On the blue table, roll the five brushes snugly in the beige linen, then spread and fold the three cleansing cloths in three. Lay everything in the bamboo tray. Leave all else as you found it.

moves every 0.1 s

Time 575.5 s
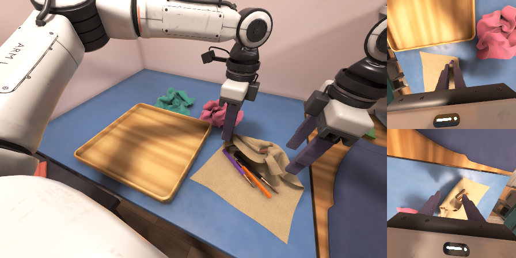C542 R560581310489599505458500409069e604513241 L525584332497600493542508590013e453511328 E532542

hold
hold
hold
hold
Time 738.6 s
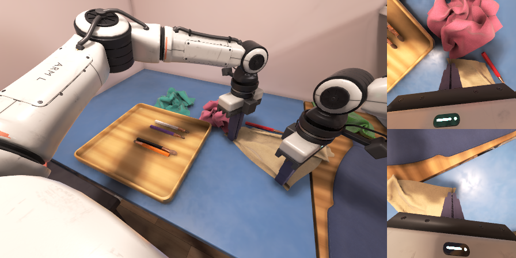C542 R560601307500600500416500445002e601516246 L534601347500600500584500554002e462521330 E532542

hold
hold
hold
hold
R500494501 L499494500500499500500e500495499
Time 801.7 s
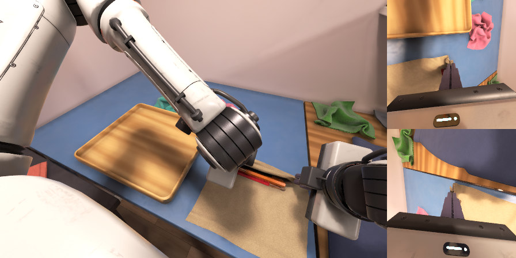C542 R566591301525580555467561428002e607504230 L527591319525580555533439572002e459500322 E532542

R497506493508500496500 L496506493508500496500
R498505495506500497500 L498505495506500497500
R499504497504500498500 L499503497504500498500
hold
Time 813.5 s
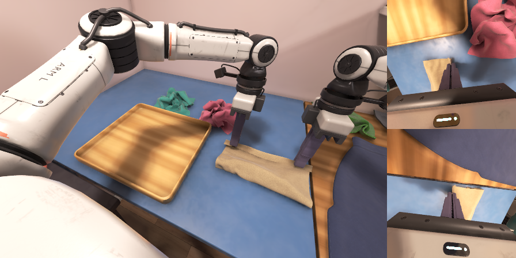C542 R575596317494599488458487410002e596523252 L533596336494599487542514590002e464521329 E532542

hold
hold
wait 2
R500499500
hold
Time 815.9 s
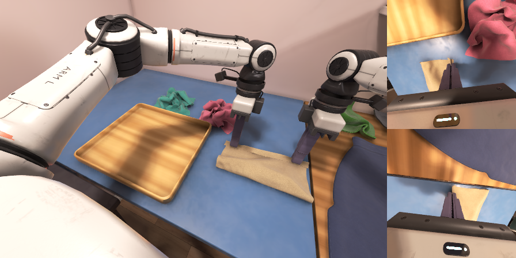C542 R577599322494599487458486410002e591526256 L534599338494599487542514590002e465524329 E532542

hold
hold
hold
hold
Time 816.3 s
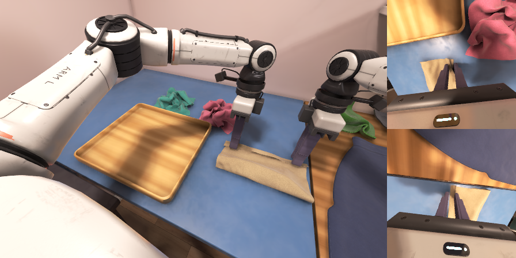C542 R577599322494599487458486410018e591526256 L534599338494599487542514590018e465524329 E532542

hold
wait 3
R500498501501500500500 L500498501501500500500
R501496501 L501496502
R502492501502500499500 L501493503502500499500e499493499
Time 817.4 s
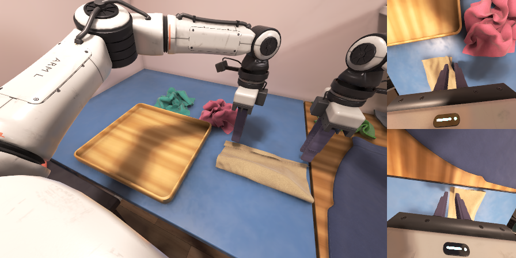C542 R580590320498600496458496409023e597519251 L535591339497600493542508590026e464519328 E532542

R516479482504500498500 L504482490504500499528
R520482477503500499500e521484472 L505486484503500499500
R523485474501500500504 L507490479502500499511
R523488472500500500500 L507493476502500499500
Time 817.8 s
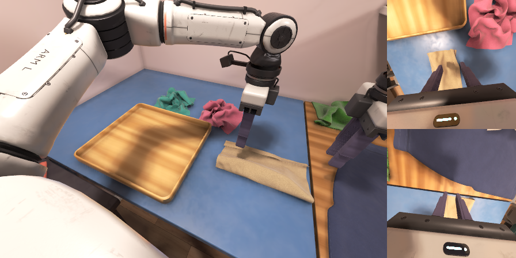C542 R590583310500600500458500409027e606513238 L538586331499600498542502591057e463514327 E532542

R524489471 L507495474501500499509
R523490470 L508497473501500499500
R521491470e515495470 L509499473e510492494
R519492470e512495471 L510502472
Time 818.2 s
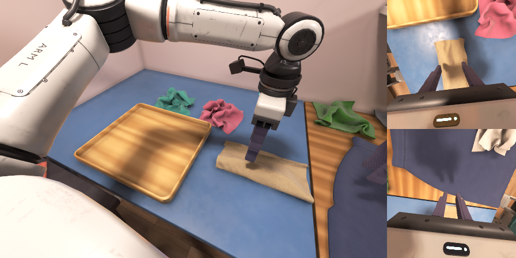C542 R599578296500600501458501409027e615511224 L541585319500600500542500591066e466511325 E532542

R517493472 L509503473500500500500
R513495479 L508504479
R508496486 L506503486
R504498493 L503502492
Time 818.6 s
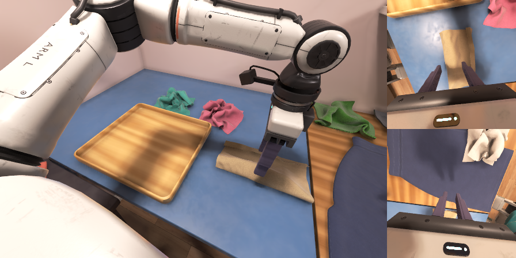C542 R604576288500600500458500409027e618511214 L544586311500600500542500591066e471510323 E532542

hold
R500500500
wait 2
L500503500
L500507500
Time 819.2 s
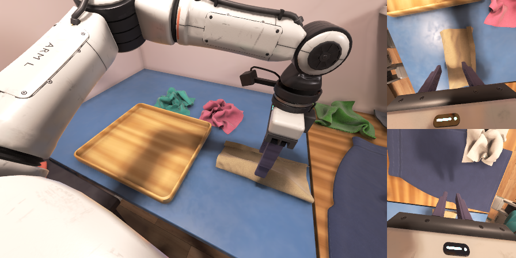C542 R605576288500600500458500409027e619511214 L545586311500600500542500591066e471510323 E532542

L500512500
L500514500
L500514500
L500514500
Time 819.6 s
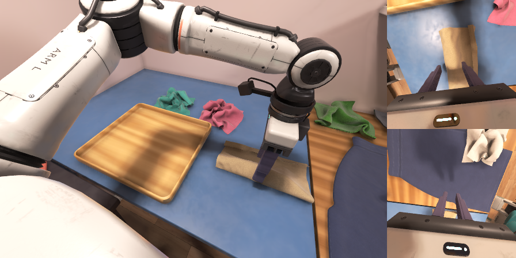C542 R605576288500600500458500409027e619511214 L545592311500600500542500591066e472513324 E532542

L500512500
L500509500
L500508500
L500508500e502499499
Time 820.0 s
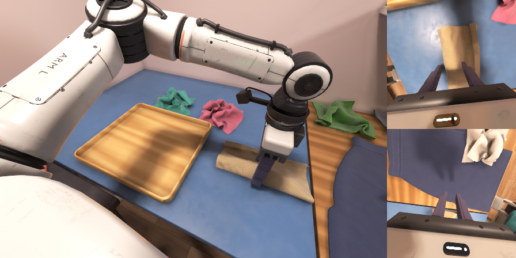C542 R605576288500600500458500409027e619511214 L545597311500600500542500591066e472515325 E532542

L500507500e502499499
L501506500
L500506500
L500504500
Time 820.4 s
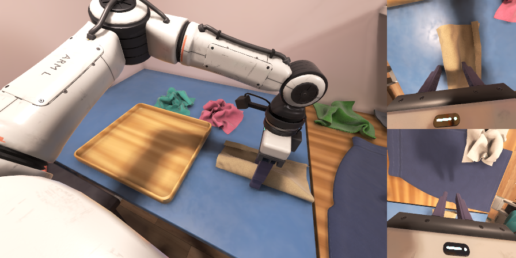C542 R604576288500600500458500409027e619511214 L545600311500600500542500591066e473516325 E532542

hold
hold
hold
hold
L500500500500500500497
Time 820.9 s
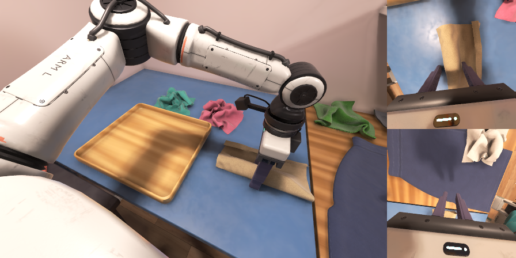C542 R605576288500600500458500409027e619511214 L545600311500600500542500591066e473516325 E532542

hold
L501500501
L501500501500500500497
hold
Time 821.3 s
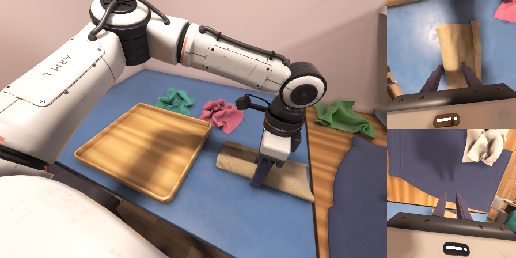C542 R605576288500600500458500409027e619511214 L545600311500600500542500591061e473516325 E532542

L500500500500500500497
hold
L500500500500500500497
hold
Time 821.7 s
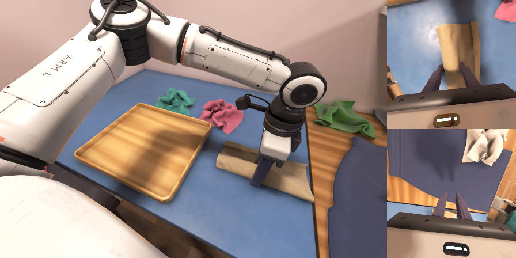C542 R605576288500600500458500409027e619511214 L545600311500600500542500591055e473516325 E532542

L500500500500500500497
hold
L500500500500500500497
hold
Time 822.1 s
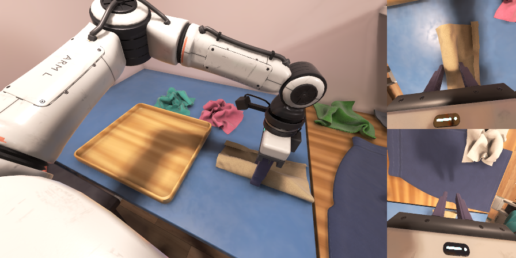C542 R605576288500600500458500409027e619511214 L545600311500600500542500591049e473516325 E532542

L500500500500500500497
L500500501
L500500501500500500497
hold
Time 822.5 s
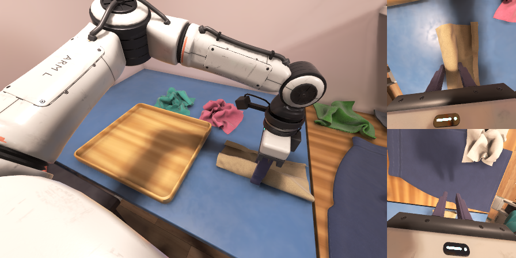C542 R605576288500600500458500409027e619511214 L545600311500600500542500591043e473516325 E532542

L500500500500500500497
hold
L500500500500500500497
hold
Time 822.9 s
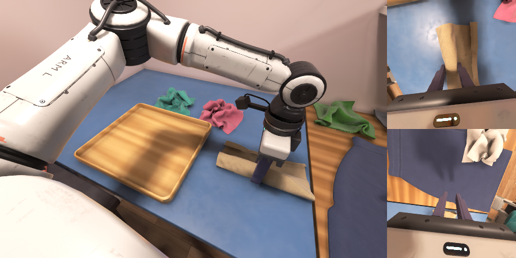C542 R605576288500600500458500409027e619511214 L545600311500600500542500591038e473516325 E532542

L500500500500500500497
hold
hold
L500500500500500500497
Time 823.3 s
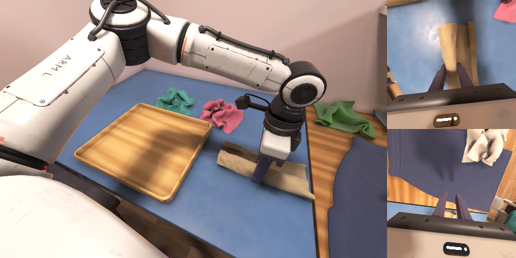C542 R605576288500600500458500409027e619511214 L545600311500600500542500591033e473516325 E532542

hold
hold
hold
hold
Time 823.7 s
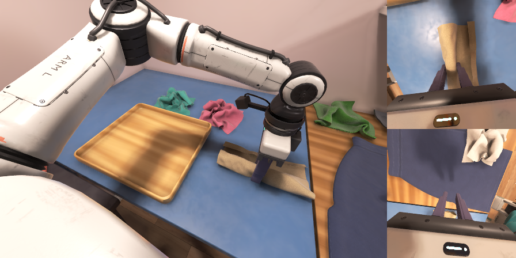C542 R605576288500600500458500409027e619511214 L545600311500600500542500591033e473516325 E532542

hold
hold
hold
L500501500500500500497
L500501500500500500496
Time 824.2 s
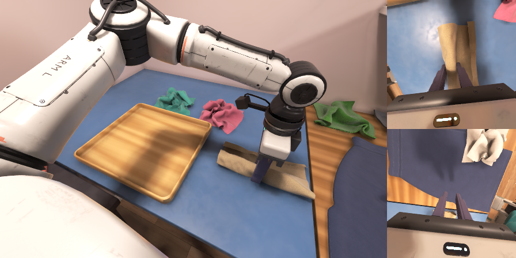C542 R605576288500600500458500409027e619511214 L545600311500600500542500591033e473516325 E532542

L500500500500500500509
hold
L500500500500500500497
L500501500500500500496
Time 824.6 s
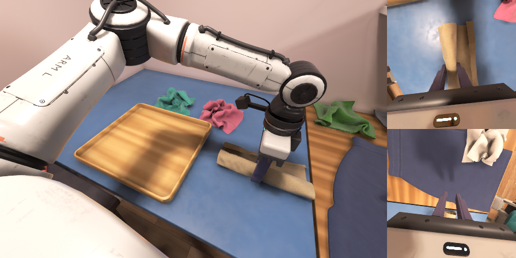C542 R605576288500600500458500409027e619511214 L545600311500600500542500591032e473516325 E532542

L500501500500500500509
L500500500
hold
hold
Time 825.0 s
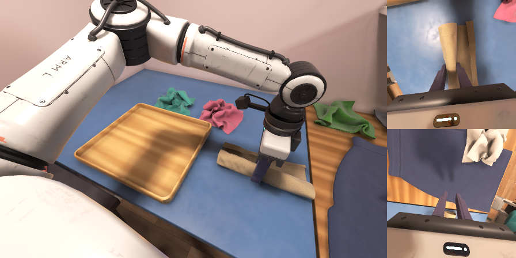C542 R605576288500600500458500409027e619511214 L545600311500600500542500591031e473516325 E532542

L500500500500500500497
hold
hold
L500498500
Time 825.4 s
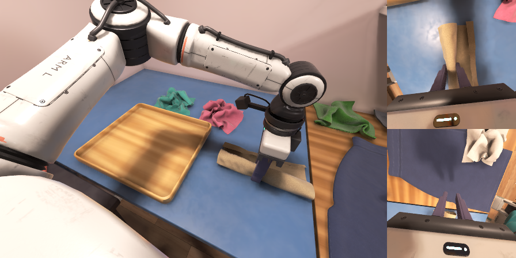C542 R605576288500600500458500409027e619511214 L545600311500600500542500591028e473516325 E532542

L500496500
L500494501
L500492501
L500490501
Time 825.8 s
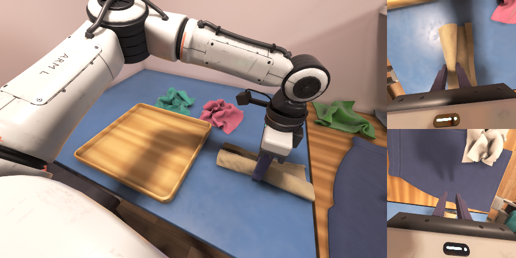C542 R605576288500600500458500409027e619511214 L545597311500600500542500591028e472515325 E532542

L500489501
L500488501
L499486501
L498484502
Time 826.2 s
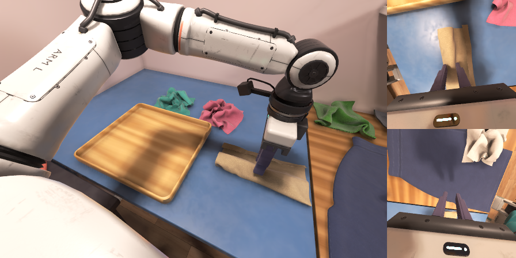C542 R605576288500600500458500409027e619511214 L545591312500600500542500591028e471513324 E532542

L497482503
L496481503
L496481503e495489497
L497482503
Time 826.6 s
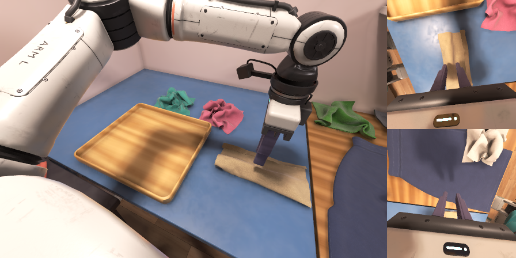C542 R605576288500600500458500409027e619511214 L543583313500600500542500591028e469509324 E532542

L497484502
L498487502
L499491502
L499496501
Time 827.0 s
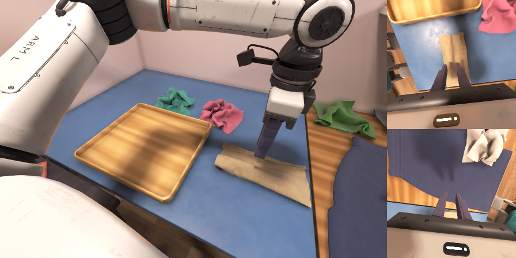C542 R605576288500600500458500409027e619511214 L542578314500600500542500591028e468507323 E532542

hold
hold
L500500500
hold
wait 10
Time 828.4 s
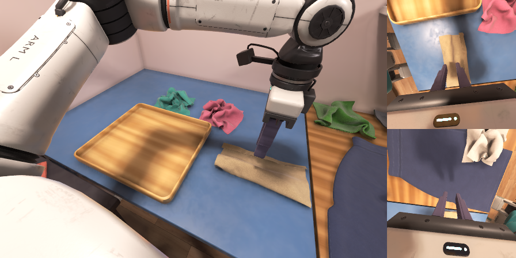C542 R605576288500600500458500409027e619511214 L542578314500600500542500591028e468507323 E532542

hold
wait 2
L500502499500500500503
L501505498500500500519
L502509497
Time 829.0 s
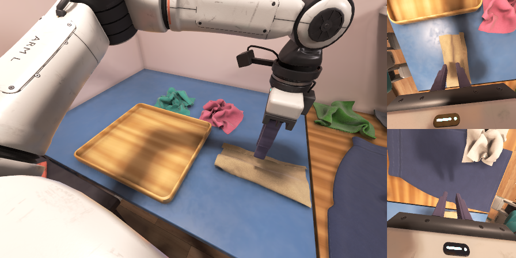C542 R605576288500600500458500409027e619511214 L542579314500600500542500591034e468507323 E532542

L502512495500500500530
L502514494
L502515495500500500506
L502515496
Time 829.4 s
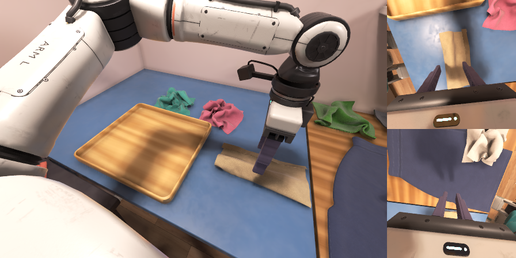C542 R605576288500600500458500409027e619511214 L543585311500600500542500591070e470510324 E532542

L502516496e504503500
L501516497
L501514499
L500513500
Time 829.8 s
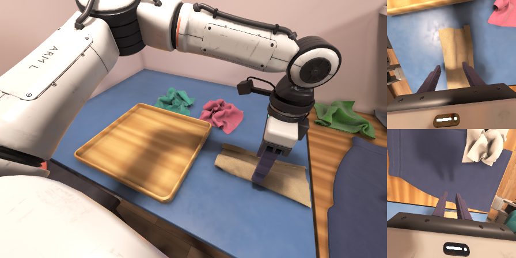C542 R605576288500600500458500409027e619511214 L544591310500600500542500591070e471512324 E532542

L500511499
L500510500
L500509500
L500508500
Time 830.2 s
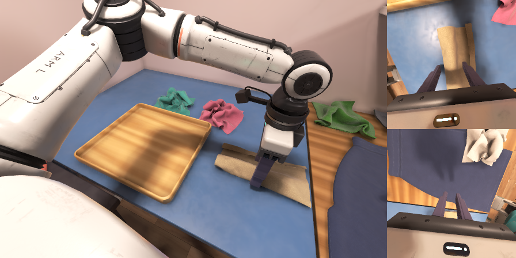C542 R605576288500600500458500409027e619511214 L544596310500600500542500591070e472514325 E532542

L500508500
L500508500
L500507500
L500506500
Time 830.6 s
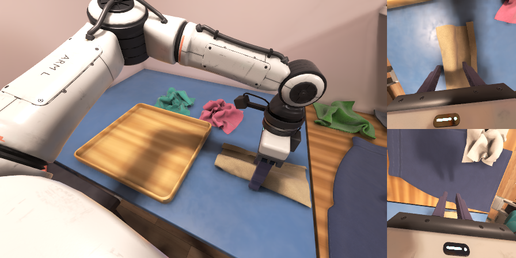C542 R605576288500600500458500409027e619511214 L544599310500600500542500591070e472516325 E532542

L500504500
hold
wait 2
L500500500500500500497
hold
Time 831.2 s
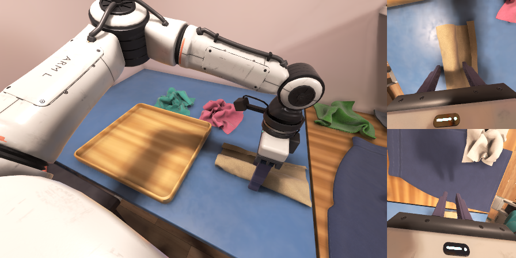C542 R605576288500600500458500409027e619511214 L544600310500600500542500591070e472517326 E532542

hold
hold
L500500500500500500497
hold
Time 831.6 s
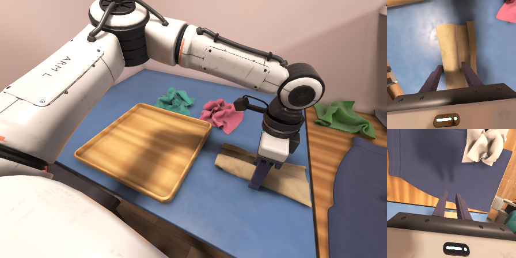C542 R605576288500600500458500409027e619511214 L544600310500600500542500591064e472517326 E532542

L500500500500500500497
hold
L500500500500500500497
hold
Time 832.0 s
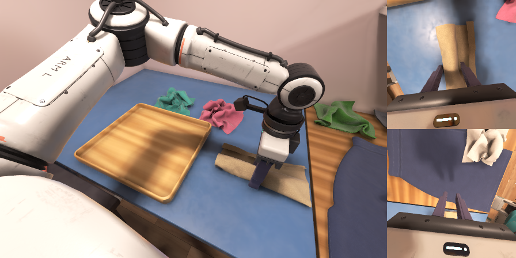C542 R605576288500600500458500409027e619511214 L544600310500600500542500591058e472517326 E532542

L500500500500500500497
hold
L500501500500500500497
hold
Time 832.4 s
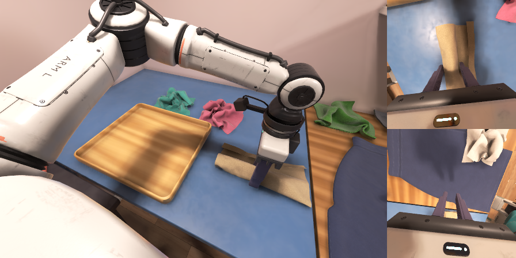C542 R605576288500600500458500409027e619511214 L544601310500600500542500591052e472517326 E532542

L500500500500500500497
hold
L500500500500500500497
hold
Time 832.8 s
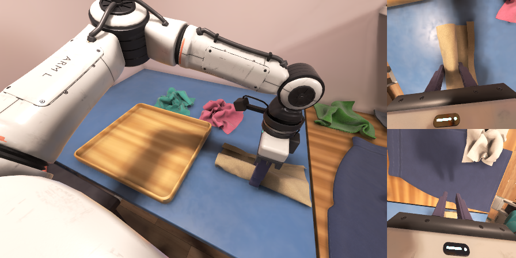C542 R605576288500600500458500409027e619511214 L544600310500600500542500591046e472517326 E532542

L500500500500500500497
hold
L500500500500500500497
hold
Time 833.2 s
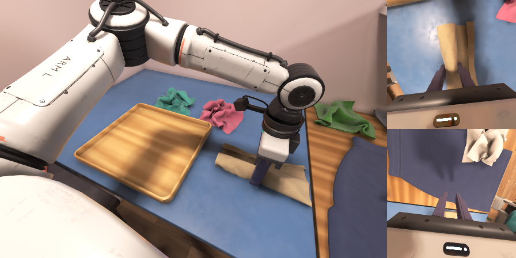C542 R605576288500600500458500409027e619511214 L544600310500600500542500591040e472517326 E532542

L500500500500500500497
hold
L500500500500500500497
hold
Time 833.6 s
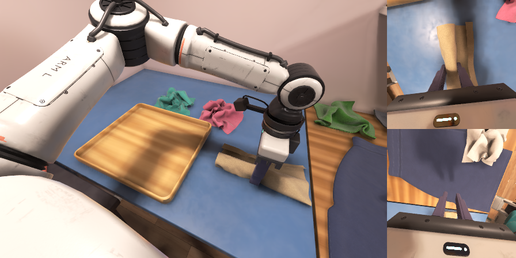C542 R605576288500600500458500409027e619511214 L544600310500600500542500591035e472517326 E532542

L500500500500500500497
hold
hold
L500501500500500500496
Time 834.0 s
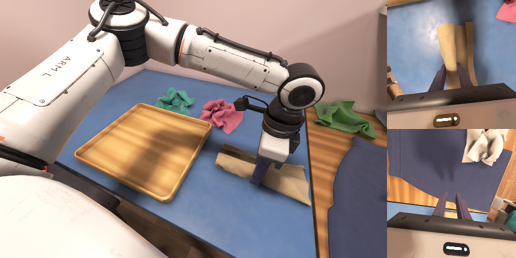C542 R605576288500600500458500409027e619511214 L544600310500600500542500591032e472517326 E532542

L500501500500500500509
L500501500500500500497
hold
hold
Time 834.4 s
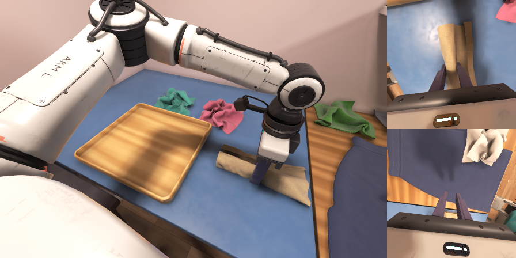C542 R605576288500600500458500409027e619511214 L544600310500600500542500591030e472517326 E532542

L500501500500500500509
L500501500500500500497
hold
hold
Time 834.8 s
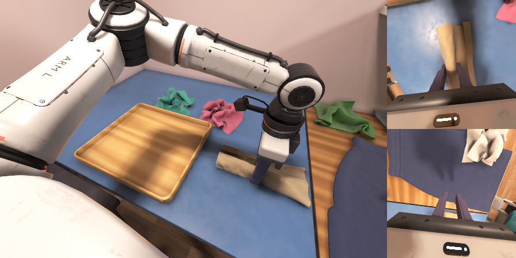C542 R605576288500600500458500409027e619511214 L544600310500600500542500591033e472517326 E532542

hold
hold
L500500500500500500509
hold
L500500500500500500497
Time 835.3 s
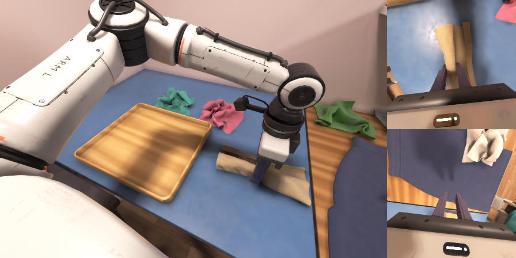C542 R605576288500600500458500409027e619511214 L544600310500600500542500591032e472517325 E532542

L500500500
L500498500
L500496500
L500494500
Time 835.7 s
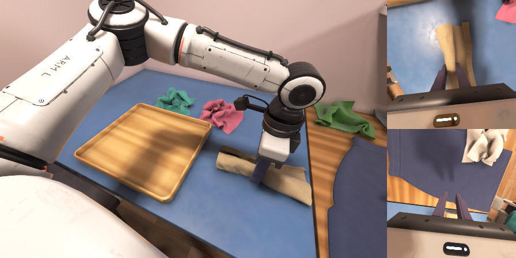C542 R605576288500600500458500409027e619511214 L544600310500600500542500591028e472516325 E532542

L500493501
L500493501500500500497e500494498
L500493500500500500496
L500492500
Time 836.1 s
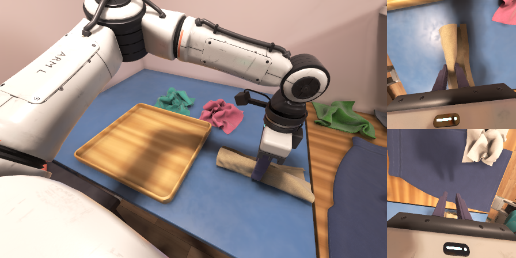C542 R605576288500600500458500409027e619511214 L544597310500600500542500591023e472514325 E532542

L500490501500500500497
L500488501
L499487501
L499489501
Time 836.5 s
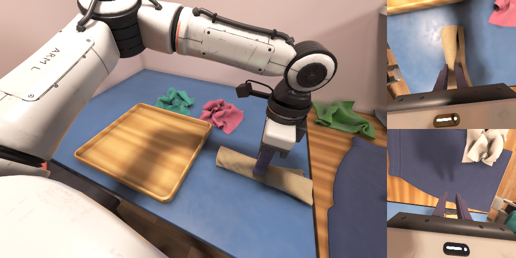C542 R604576288500600500458500409027e619511214 L544592311500600500542499591020e471512325 E532542

hold
L500499500
hold
hold
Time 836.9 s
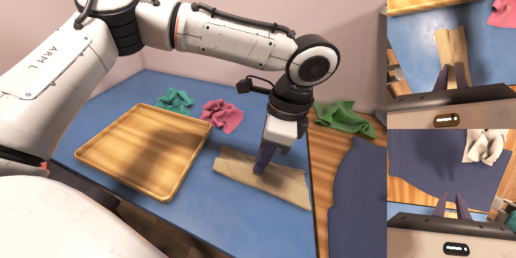C542 R605576288500600500458500409027e619511214 L544590311500600500542500591020e470512324 E532542

hold
hold
hold
R494501503 L499498502
R487503507500500500494 L498496503
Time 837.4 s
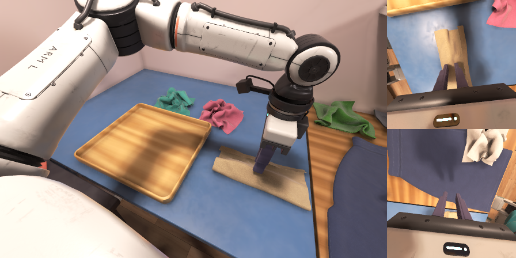C542 R604576288500600500458500409027e618511215 L543590311500600500542500591020e470512324 E532542

R479505512 L496495506
R473507516500500500489 L495494508499500500496
R469509518499500500500e488498526 L494495510
R467510519498500501495e485498528 L492498511498500501491
